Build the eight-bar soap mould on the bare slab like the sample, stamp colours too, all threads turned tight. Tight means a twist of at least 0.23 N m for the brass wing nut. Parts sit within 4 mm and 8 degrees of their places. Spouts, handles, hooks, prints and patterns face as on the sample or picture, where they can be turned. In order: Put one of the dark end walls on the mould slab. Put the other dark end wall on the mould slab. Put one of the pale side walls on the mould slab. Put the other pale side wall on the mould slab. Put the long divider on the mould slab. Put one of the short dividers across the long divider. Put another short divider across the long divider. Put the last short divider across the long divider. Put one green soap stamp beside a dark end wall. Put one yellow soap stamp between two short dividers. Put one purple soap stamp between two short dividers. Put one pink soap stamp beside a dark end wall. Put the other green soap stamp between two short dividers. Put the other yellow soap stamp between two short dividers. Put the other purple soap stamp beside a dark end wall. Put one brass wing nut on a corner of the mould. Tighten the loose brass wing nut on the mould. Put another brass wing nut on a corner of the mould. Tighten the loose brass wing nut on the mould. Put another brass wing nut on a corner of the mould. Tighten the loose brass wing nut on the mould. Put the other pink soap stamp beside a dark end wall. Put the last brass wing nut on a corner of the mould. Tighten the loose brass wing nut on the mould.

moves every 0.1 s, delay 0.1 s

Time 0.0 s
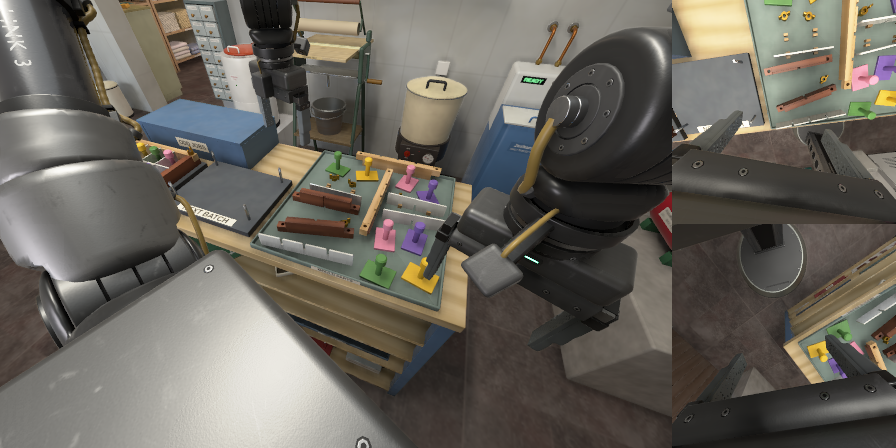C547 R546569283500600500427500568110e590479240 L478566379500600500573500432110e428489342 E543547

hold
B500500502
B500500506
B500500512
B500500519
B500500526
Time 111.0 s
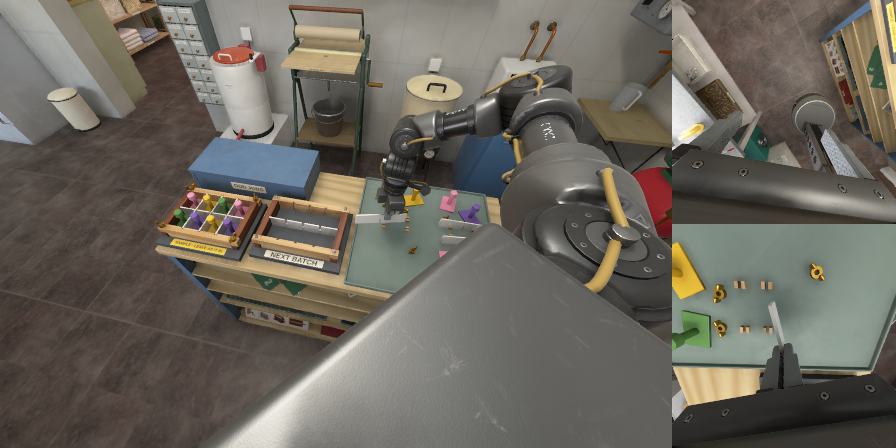C553 R541661379500600500512500401003e587557363 L354565235500600500581500559110e381487179 E464553

R449500491500477500500e452501514
R448500495500477500500e450500512
R448499499500477500500e451500509
R449500502500477500500e451501506
R449500505500477501500e450499504
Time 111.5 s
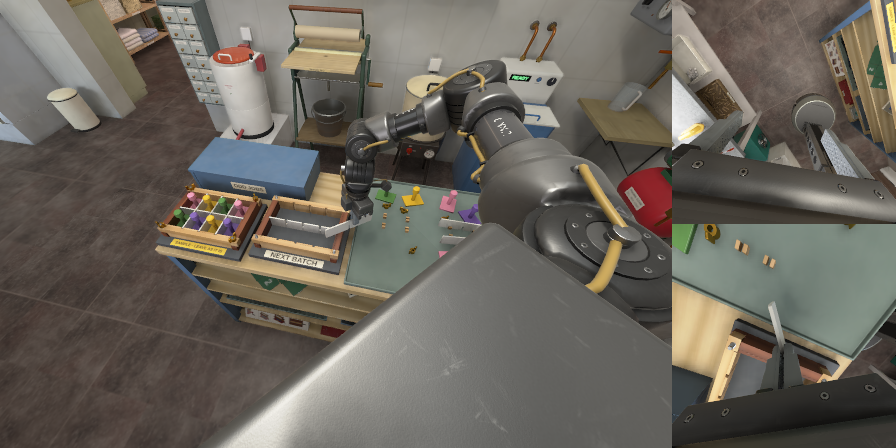C553 R515661376500600500550500413003e563558369 L354565235500600500581500559110e381487179 E464553

R450500507500478501500
R451499509501478500500
R450499511501477500500
R449499513501477500500
R450500515500477500500
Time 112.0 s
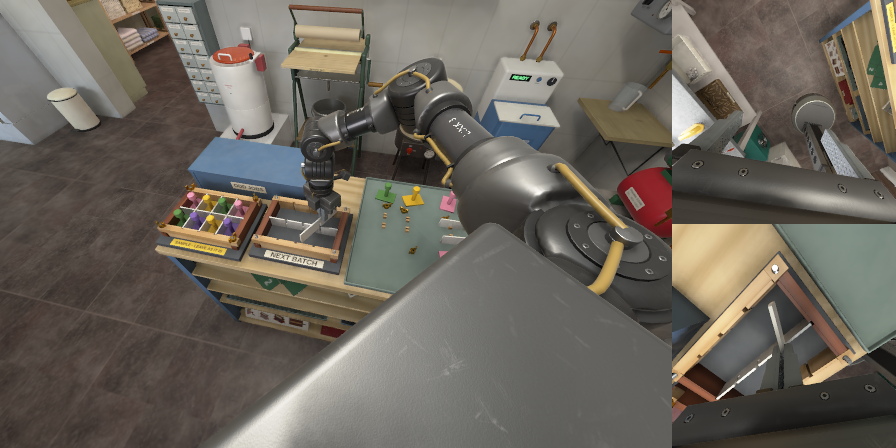C553 R492661380500600500578500437003e542558368 L354564235500600500581500559110e381487179 E464553

R451500516500478500500
R452500517501478501500
R459499514501481501500
R470499511501486500500
R483499507501492500500
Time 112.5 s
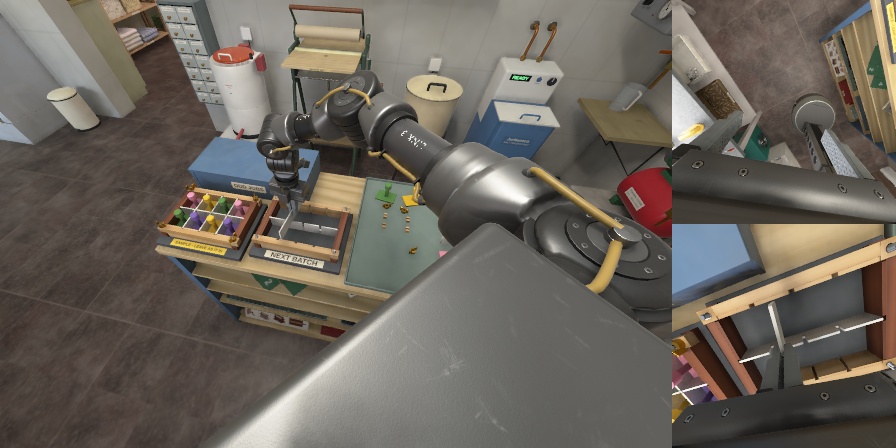C553 R467661388500600500596500473003e511561358 L354565235500600500581500559110e381487179 E464553

hold
hold
R501500500
hold
R500500500
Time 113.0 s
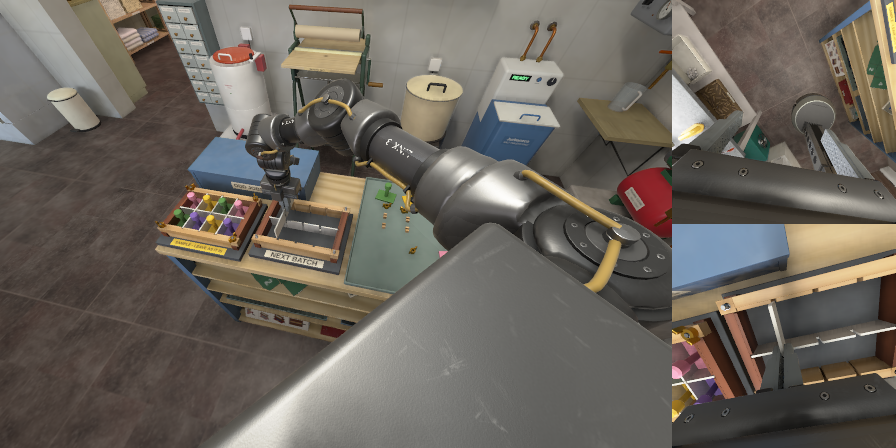C553 R464661389500600501597500477003e508562357 L354564235500600500581500559110e381487179 E464553

R500502500
R500505501499500500500
R500507501
R501508501
R501508500
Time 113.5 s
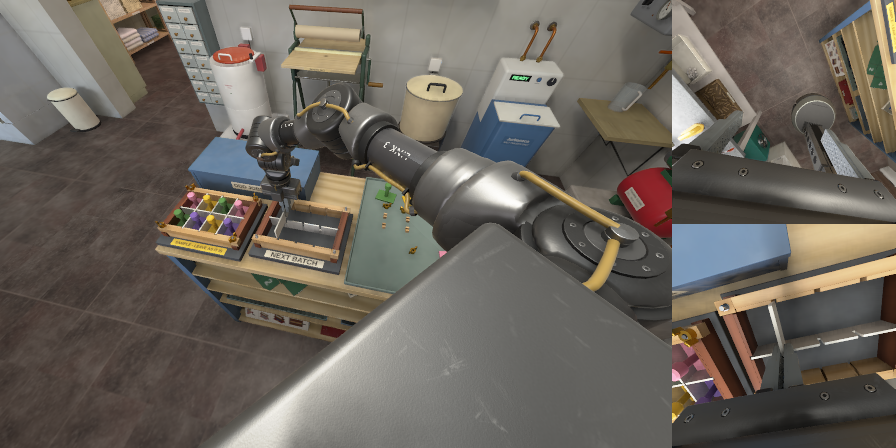C553 R464663390500600500597500478003e507564356 L354565235500600500581500559110e381487179 E464553

R501507499
R500504499
hold
R500500500
hold
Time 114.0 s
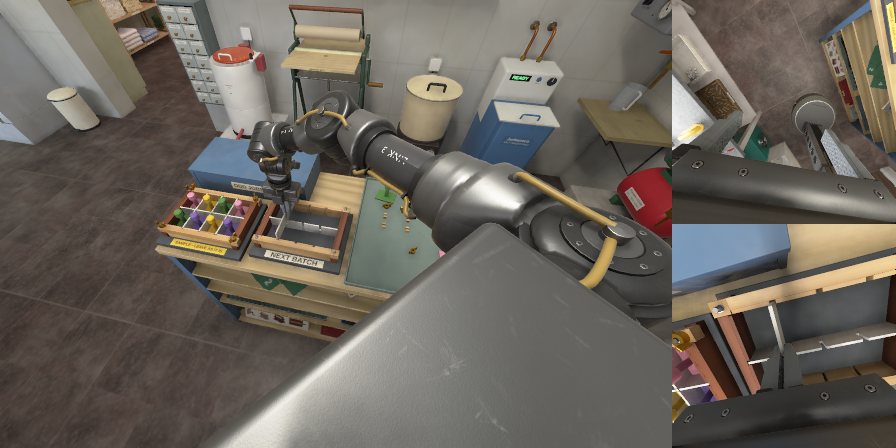C553 R464666389500600500597500477003e507566355 L354565235500600500581500559110e381487179 E464553

hold
R500505500
R500510500
R500513500
R500513500
R500513500
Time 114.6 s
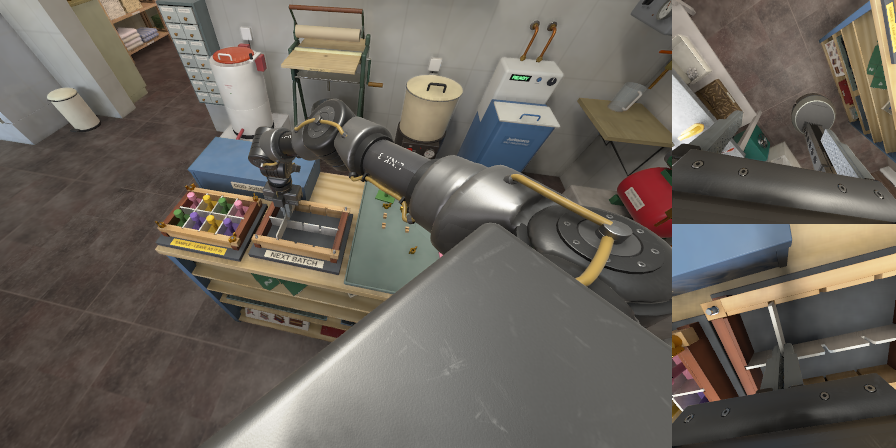C553 R464670389500600500597500477003e506568354 L354565235500600500581500559110e381487179 E464553

R501512500
R500510500
R500507500
R500504500
hold
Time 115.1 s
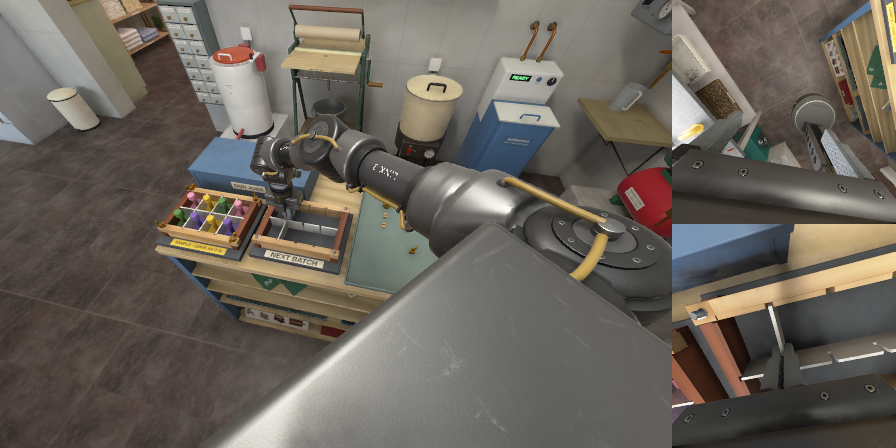C553 R464675389500600500597500477003e504574351 L354565235500600500581500559110e381487179 E464553

hold
hold
R500501500500500499514
hold
R500501500500500500500
hold
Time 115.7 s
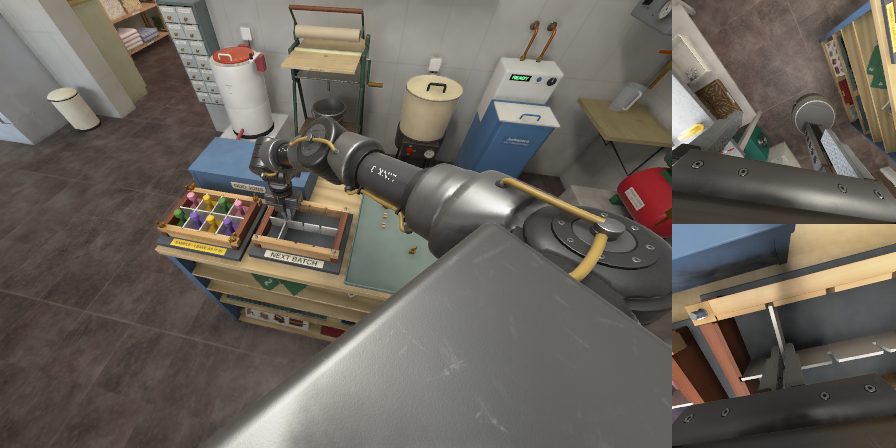C553 R464675389501600500597499477013e503574350 L354565236500600500581500559110e381487179 E464553

hold
hold
hold
hold
R500487500
R502473500
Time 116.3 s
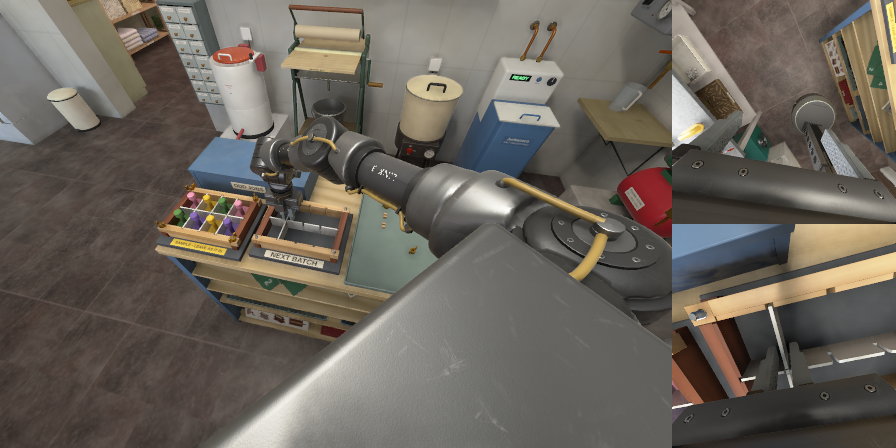C553 R464675389500600500597500477017e504573352 L354565235500600500581500559110e381487179 E464553

R511456499500497500500
R524449496500493500500
R542455495500487500500
R557472492499482500500
R566487491499479500500
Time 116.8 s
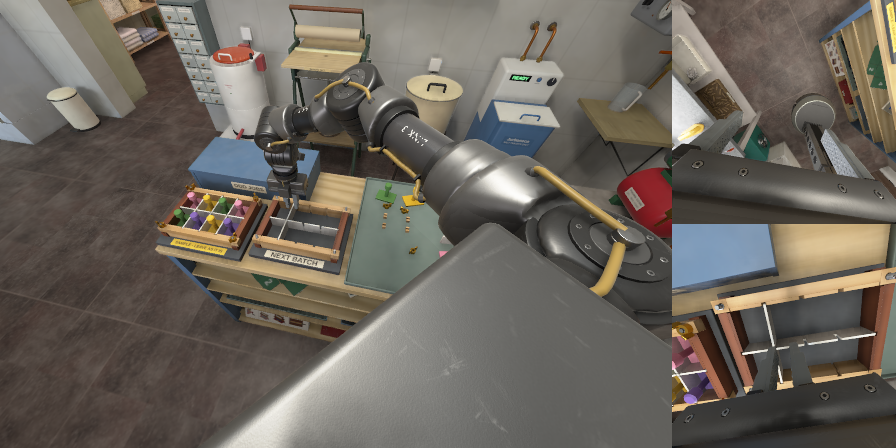C553 R475654388500600501599500490017e527552365 L354565236500600500581500559110e381487179 E464553

R567496491499478500500
R567501491499478499500
R567501491500478499500e564497504
R565500490500478500500e566499500
R566500490499479500500e567505495
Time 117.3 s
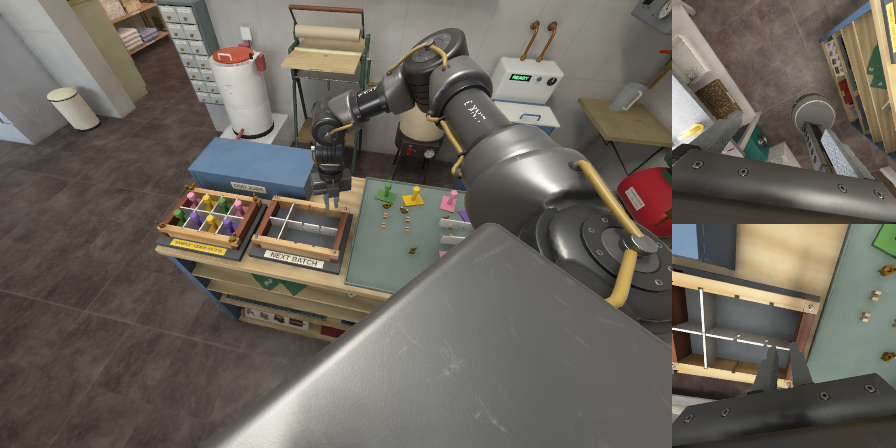C553 R505652384500600500597500524017e553548369 L354565235500600500581500559110e381487179 E464553

R567500490499479500500e569507490
R566501491500479500500e567509485
R566501491500478500500
R565500491500478499500
R564500491500479499500e558504473 Le500500501
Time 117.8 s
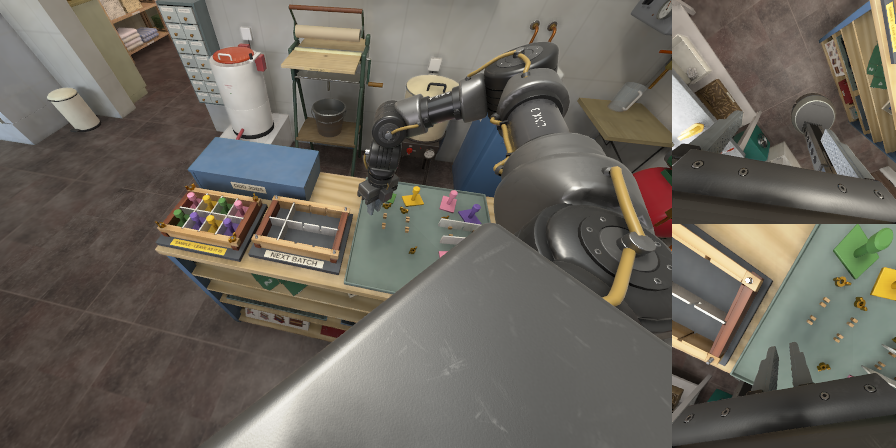C553 R541653378499600500579500561017e593550361 L354565235500600500581500559110e381487179 E464553

R565500491500479500500e558506468
R566500491499479500500
R566500491500478500500
R566500491500478499500
R566500490500478499500
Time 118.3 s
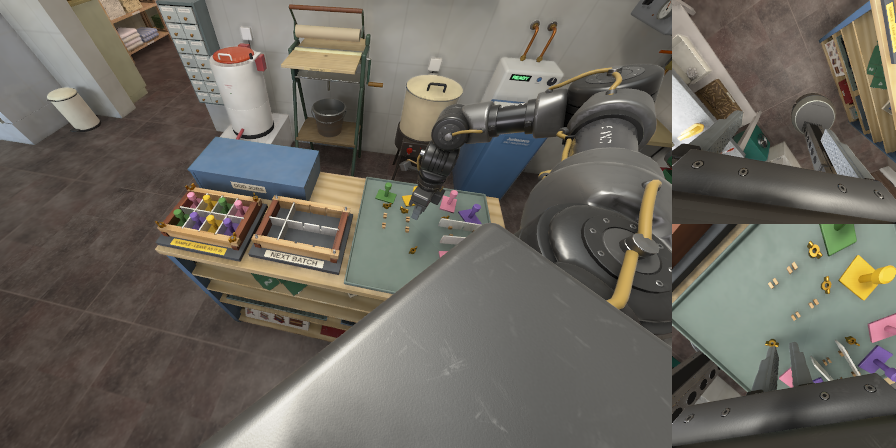C553 R571652374499600500555500584017e616552347 L354564235500600500581500559110e381487179 E464553

R566501491500478500500
R563504491500479500500
R558515492500481500500
R549526493500484499500
R531529496500489499500
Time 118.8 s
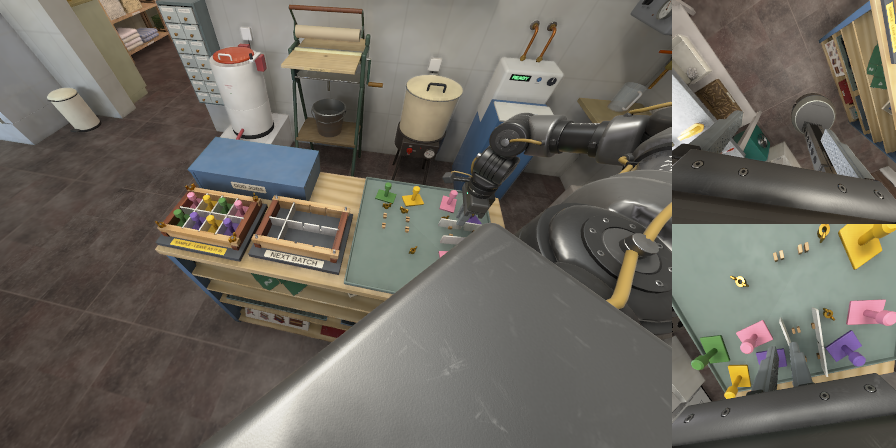C553 R606656370499600500519500598017e634555326 L354564236500600500581500559110e381487179 E464553

R512523499
R502513501
R499505500
hold
hold
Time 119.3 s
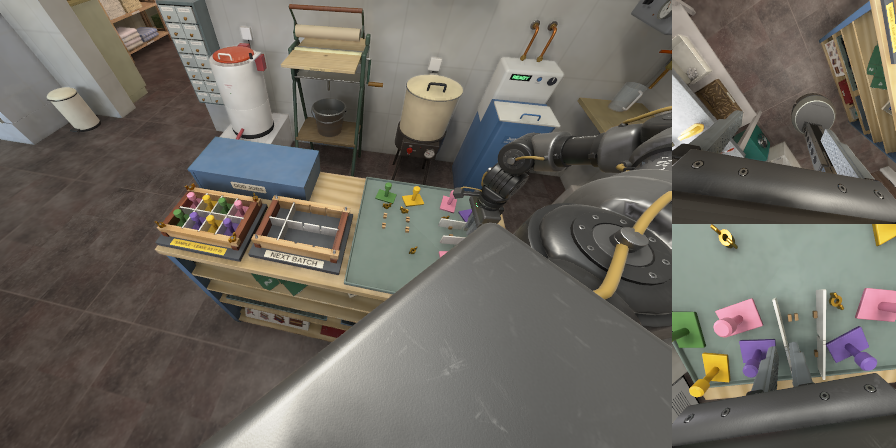C553 R611664369500600500512500599017e633555327 L354564235500600500581500559110e381487179 E464553

hold
R500510501
R500521501
R499528501
R499527500
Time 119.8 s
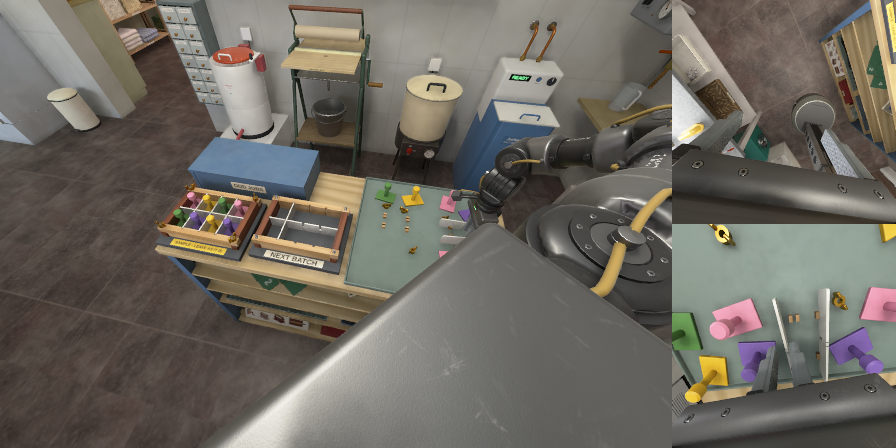C553 R611668369500600500512500599017e631555330 L354564236500600500581500559110e381487179 E464553

R500522500
R501516500
R500508499
hold
R500500500
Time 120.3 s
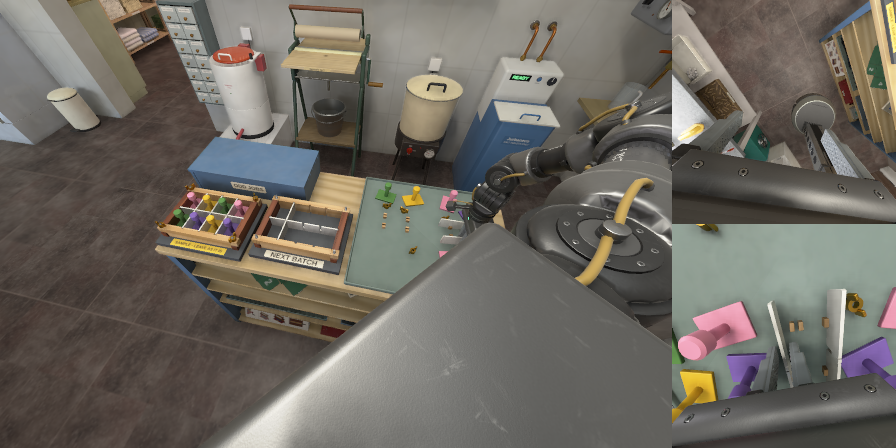C553 R611678369500600500512500599017e625557337 L354564235500600500581500559110e381487179 E464553

hold
R500500500
R500500500500500500483
hold
hold
hold
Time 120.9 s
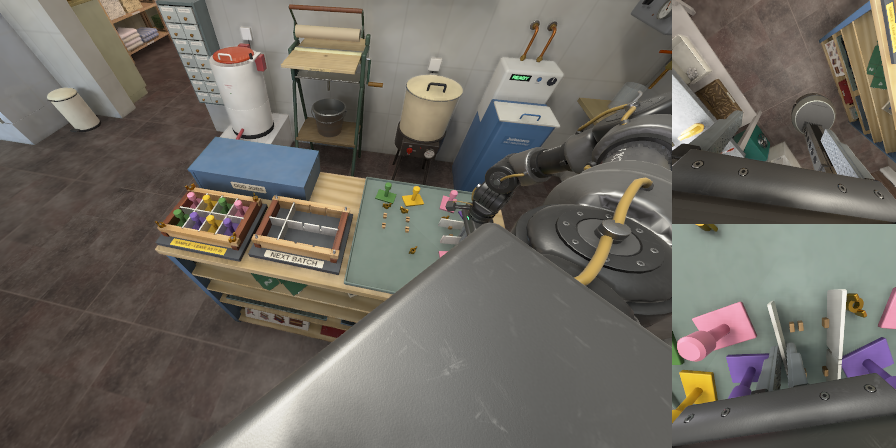C553 R611678369500600500512500599004e625557337 L354564235500600500581500559110e381487179 E464553

hold
hold
R500493499
R500482499
R497466500500501500500
R490451501500503501500e520491476
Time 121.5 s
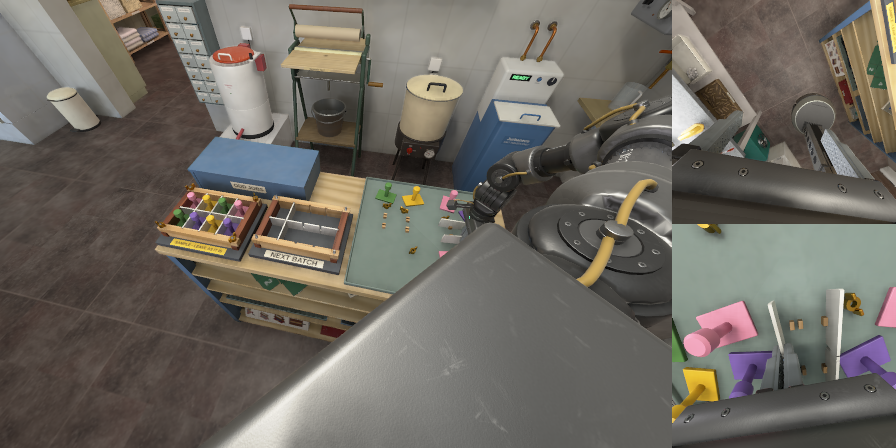C553 R611674369500600500512500599003e630555332 L354564235500600500581500559110e381487179 E464553

R476452503500509500500e511493487
R456466505500516500500
R441483508499521500500
R434494510499523500500
R435500509499523500500
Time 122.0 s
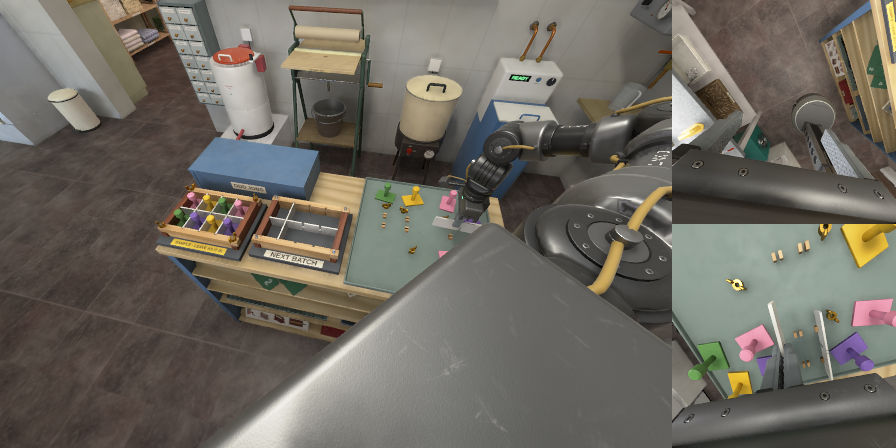C553 R592657372499600500535500594003e626554337 L354564236500600500581500559110e381487179 E464553

R435501508500523500500
R435500507500523500500
R436499507500524500500
R436499508500524500500
R436500508500523500500
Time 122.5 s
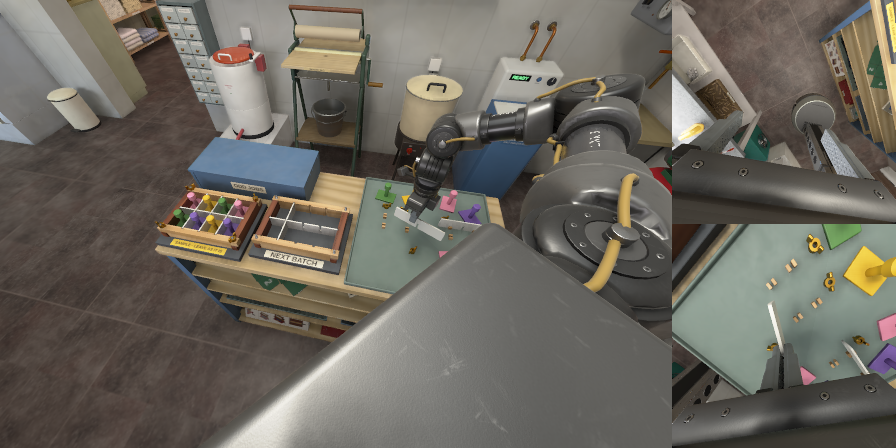C553 R563657375500600500566500575003e609556352 L354564236500600500581500559110e381487179 E464553

R437500508500523500500
R436500508500524500500
R436499508500524501500
R437499507500523500500e443503516
R437499507500523500500e440503513
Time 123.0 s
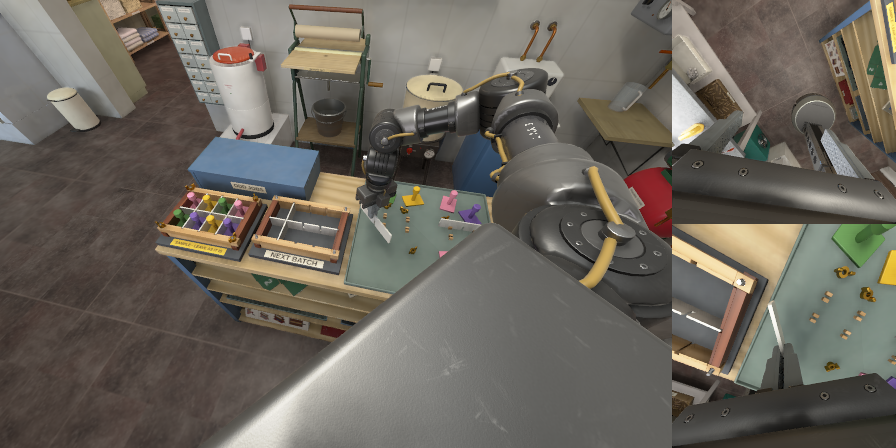C553 R528657380500600499592500539003e576560366 L354565235500600500581500559110e381487179 E464553

R436499508501523500500e439503509
R436500508501523500500
R436500508500523500500
R438501507500523500500
R442503507500521500500
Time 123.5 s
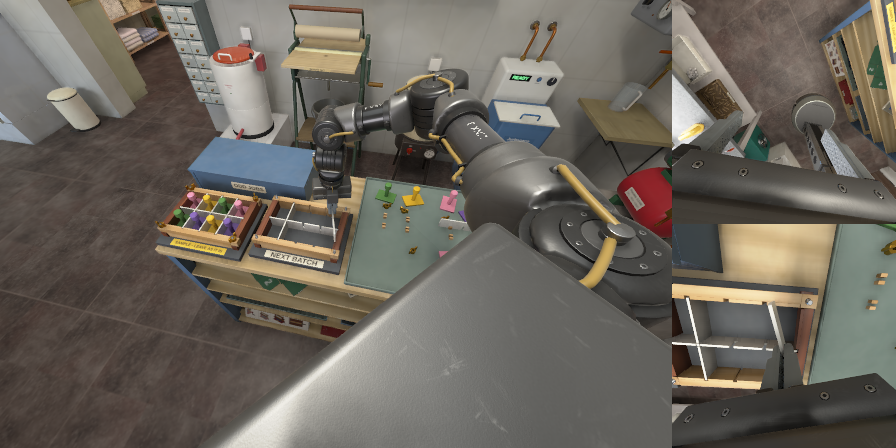C553 R496657384500600499600500499003e545563368 L354564235500600500581500559110e381487179 E464553

R453507505501517500500
R470510504501511501500
R486509502501505501500
hold
R500501500500501500500
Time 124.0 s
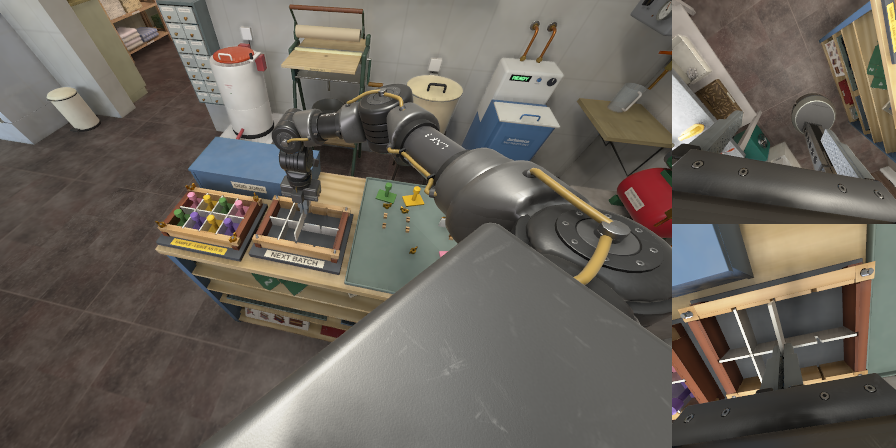C553 R479661386500600500598500478003e530567365 L354565236500600500581500559110e381487179 E464553

hold
R500500500
hold
hold
R500502501
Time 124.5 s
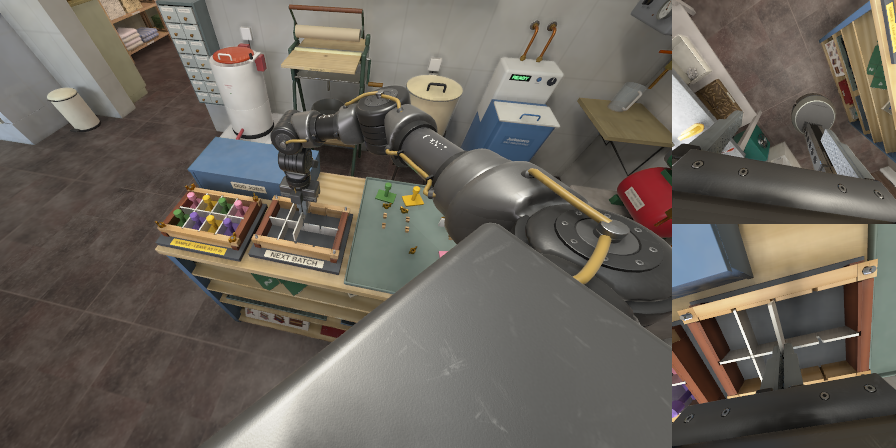C553 R479661386500600500597500477003e529567365 L354565236500600500581500559110e381487179 E464553

R500505501
R500507501
R500507500
R500507500
R500507500
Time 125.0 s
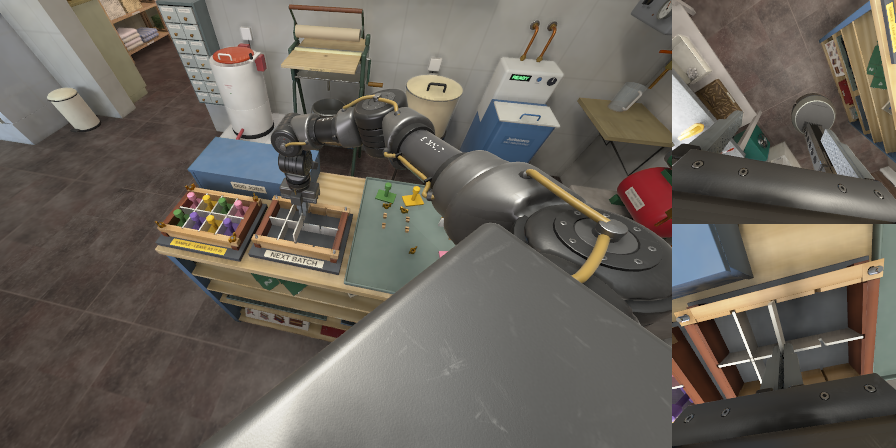C553 R478663386500600500597500477003e528568364 L354564235500600500581500559110e381487179 E464553

hold
R500502499
hold
hold
hold
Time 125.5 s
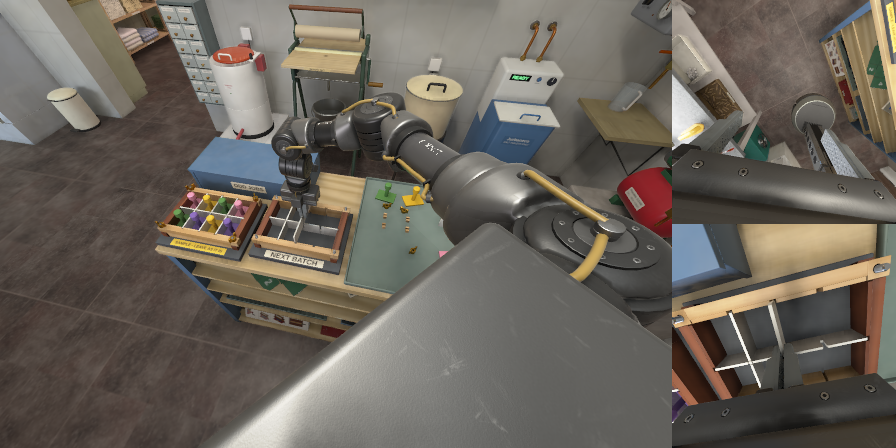C553 R478665386500600500597500477003e528570364 L354564235500600500581500559110e381487179 E464553

R500504500
R500510500
R501513500
R501513500
R501513500
R500513500
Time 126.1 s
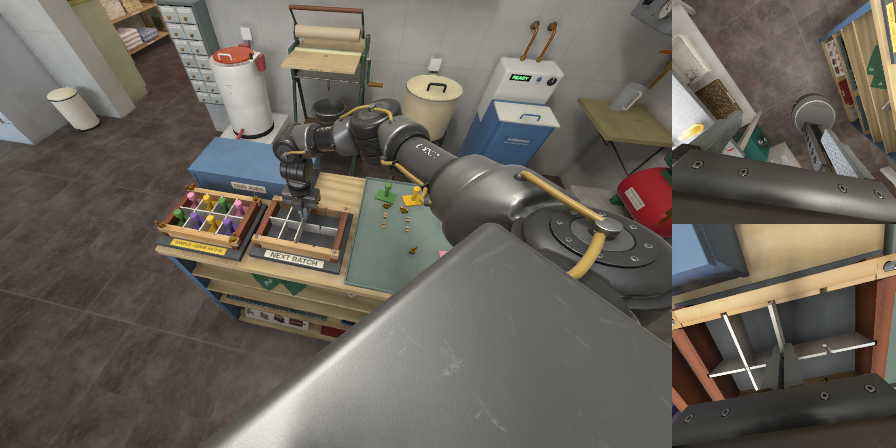C553 R478670386500600500597500477003e527572363 L354564235500600500581500559110e381487179 E464553

R500510501
R500507500
R500504500
hold
hold
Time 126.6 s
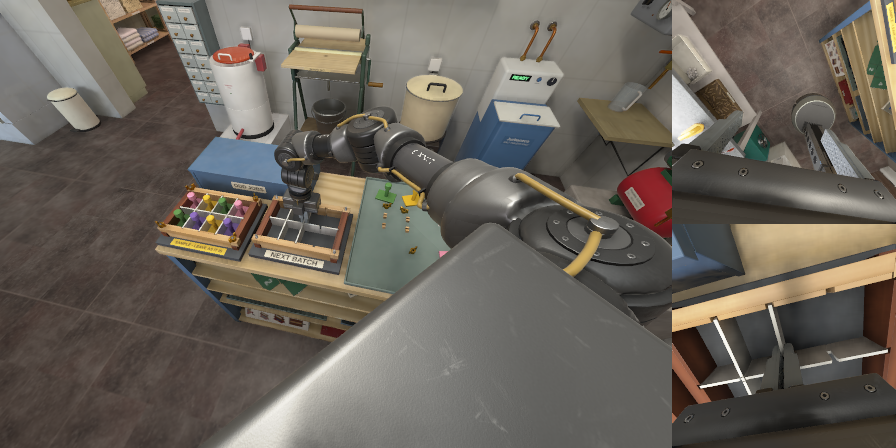C553 R478674386500600500597500477003e525575361 L354564236500600500581500559110e381487179 E464553

R500501499500500500514
hold
hold
hold
R500499500
hold
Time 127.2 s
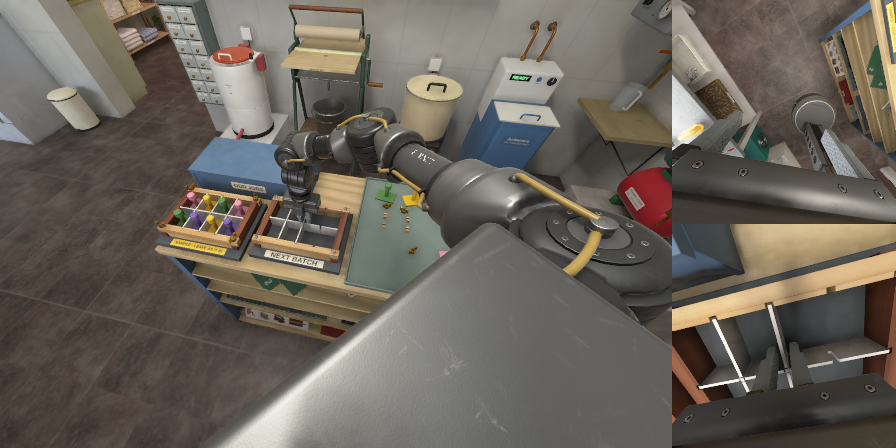C553 R478675386500600500597500477017e525575361 L354564235500600500581500559110e381487179 E464553

hold
hold
R500489500
R502476500500499500500
R508459501500497500500
R519451500500494500500
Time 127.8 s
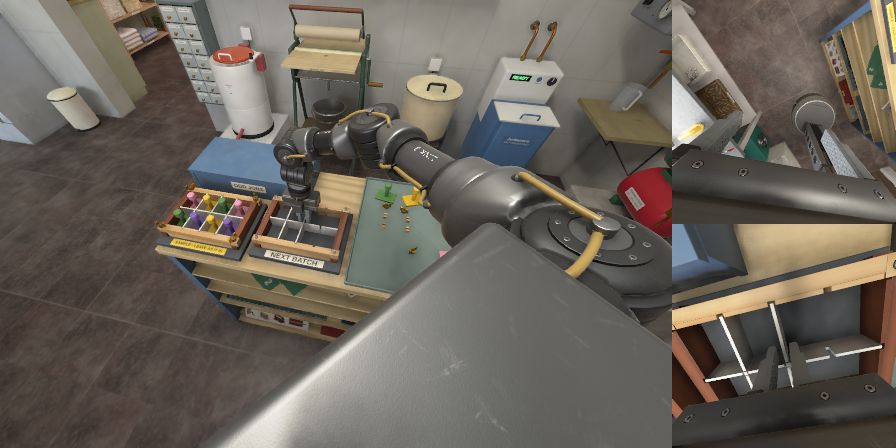C553 R479668386500600500598500478017e529570364 L354565235500600500581500559110e381487179 E464553

R535455500500489500500e546466515
R551470500499483500500e554473513
R561485500499480500500
R563495500499480500500
R563500500500480500500
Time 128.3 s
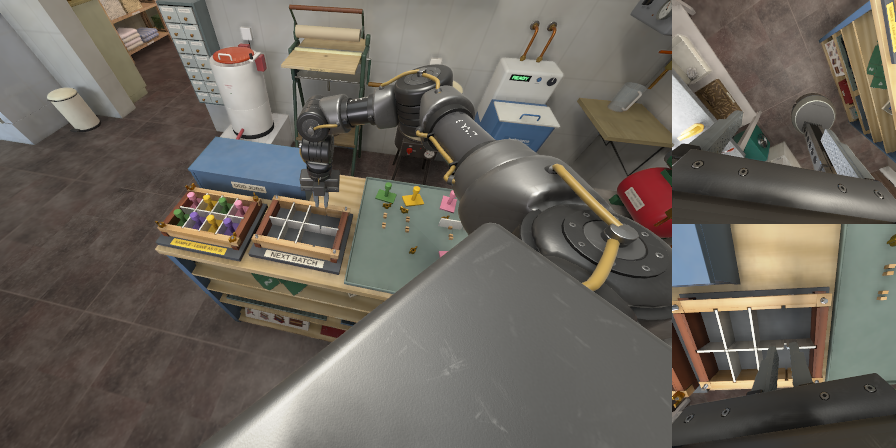C553 R500652386500600500600500503017e556558369 L354564236500600500581500559110e381487179 E464553

R561500500500480500500
R560500499500479499500
R561500500500479499500
R561500500500480500500
R561500500499480500500
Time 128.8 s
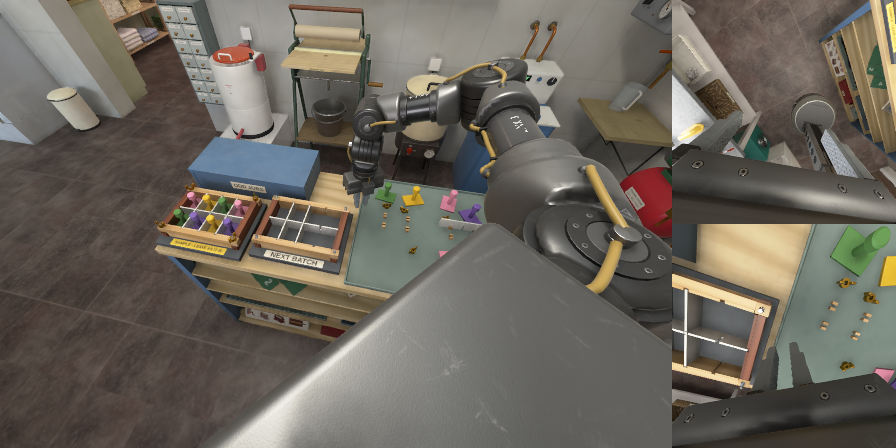C553 R531652386500600500593500538017e584556365 L354564236500600500581500559110e381487179 E464553

R562500500499479500500
R561500500500479500500e545494480
R562500500500480500500e544492476
R561500499500480500500e542496474
R562500499500479500500e539498474
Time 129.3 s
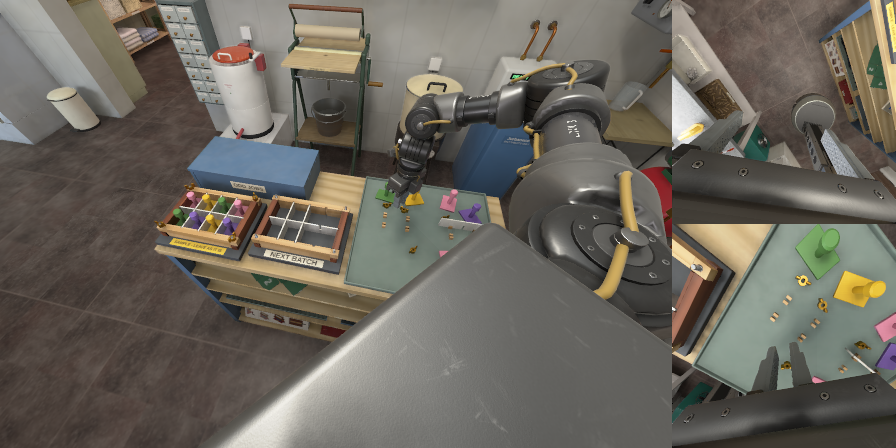C553 R562652386499600500574501568017e607553353 L354564235500600500581500559110e381487179 E464553

R561500500500479499500
R561499501500479500500
R560500500500480500500
R561502500500480500500
R560506500501480499500
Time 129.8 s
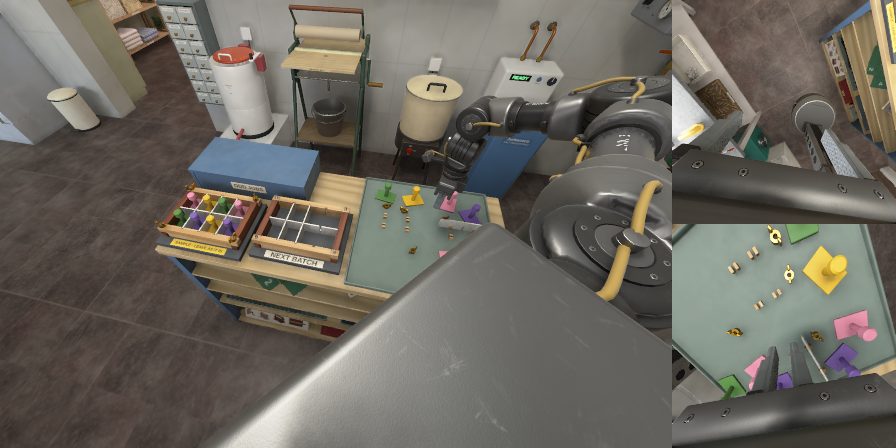C553 R593652386499600499545501589017e623553340 L354564235500600500581500559110e381487179 E464553

R553517500501482499500
R543527499500485500500
R526528500500491500500
R511522501
R500512501
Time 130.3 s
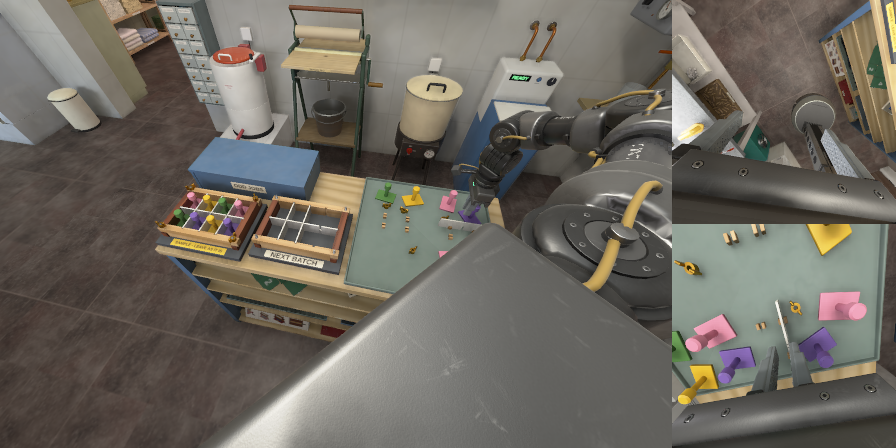C553 R613661386499600500523501597017e625555338 L354564236500600500581500559110e381487179 E464553

hold
hold
R500499499500499500500
hold
hold
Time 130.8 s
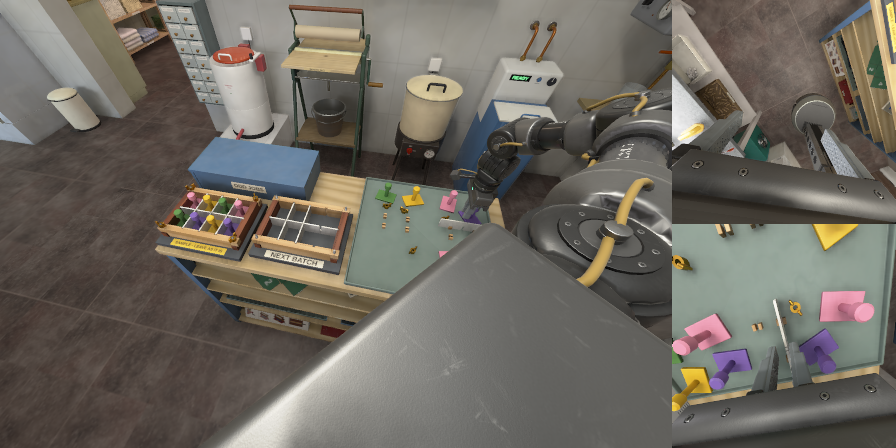C553 R614664386500600500522500598017e624556339 L354565236500600500581500559110e381487179 E464553

hold
R500510501
R499521500500501500500
R500528499
R500528500
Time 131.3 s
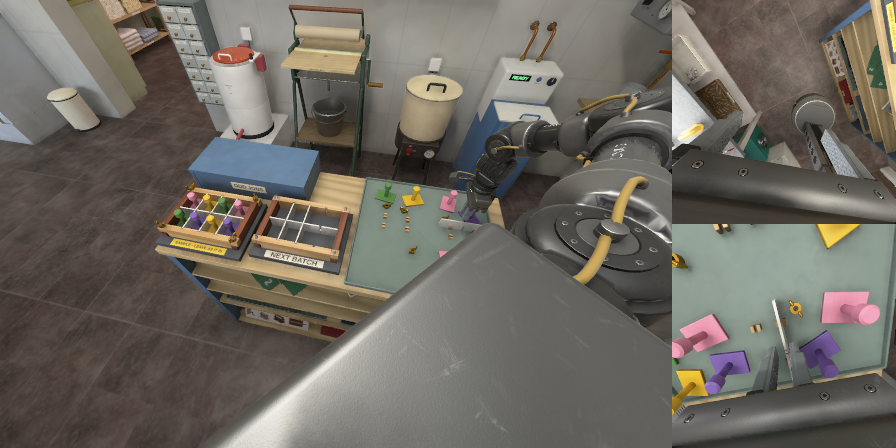C553 R614670386500600500522500598017e621558342 L354565236500600500581500559110e381487179 E464553

R500523500
R500517500
R500508500
hold
hold
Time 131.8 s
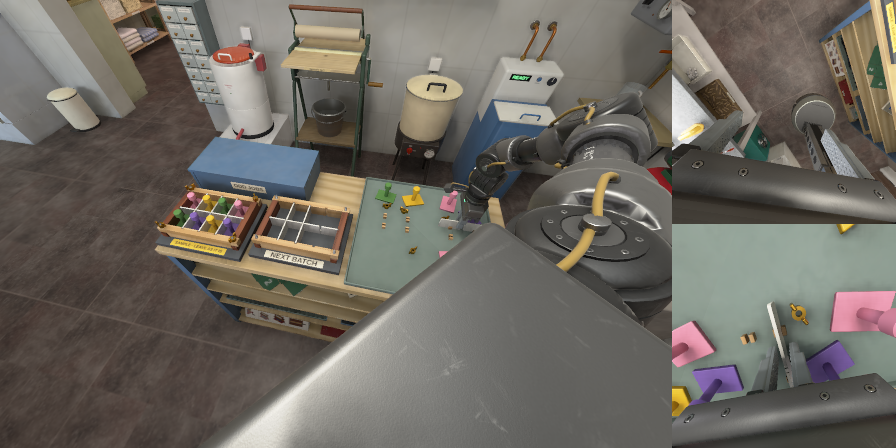C553 R614679386500600500522501597017e617561345 L354564235500600500581500559110e381487179 E464553

hold
hold
R500500500500500500483
hold
hold
hold
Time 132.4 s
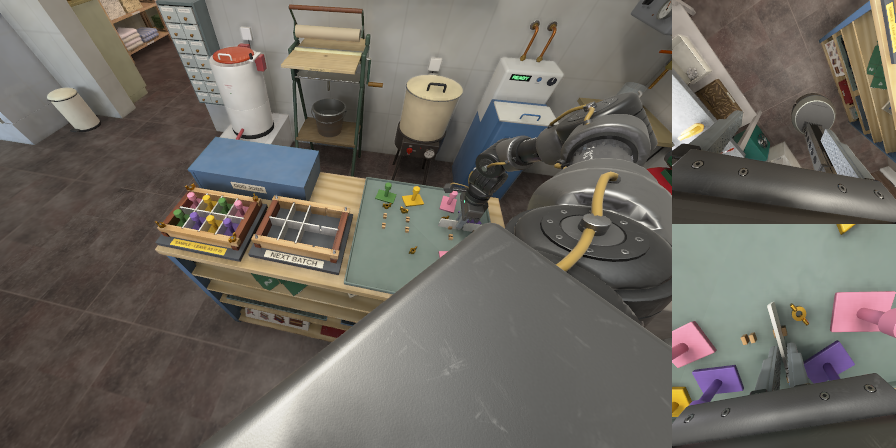C553 R613679386500600500522500597003e617561345 L354564235500600500581500559110e381487179 E464553

R500493500
R501482500
R497466500500501500500
R490451500500504500500
R475452498500509500500
